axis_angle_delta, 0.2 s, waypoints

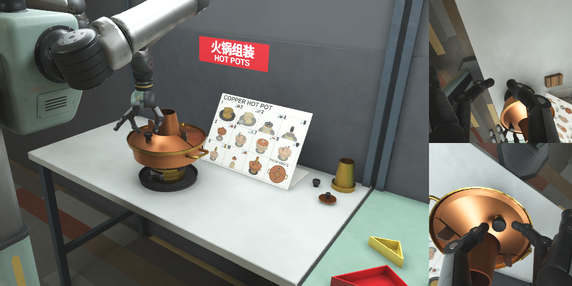R 435 -24 236, 0 1 -100, -59 81 1, 40, tips 0 -30 145, 23 101 130, 0 28 146, -23 101 131. L 462 329 324, 1 0 -100, 96 -29 1, 21, tips 0 20 145, 23 -102 129, 0 -19 146, -23 -103 129. Base. Camera -436 -990 748, 73 56 -40, 61 -79 1

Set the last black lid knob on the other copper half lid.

right position: -0.8 0.0 2.8; gripper: 4.0; thumb: 0.0 0.0 0.0; index: 0.0 0.1 -0.1; middle: 0.0 0.0 0.0; ring: 0.0 0.2 -0.2
left position: 0.0 0.0 0.0; rotation: -0.26 0.95 0.17 0.1; gripper: 2.2; thumb: 0.0 0.0 0.0; index: 0.0 0.0 0.0; middle: 0.0 0.0 -0.1; ring: 0.0 0.0 0.0
base: 0.0 0.0 0.0
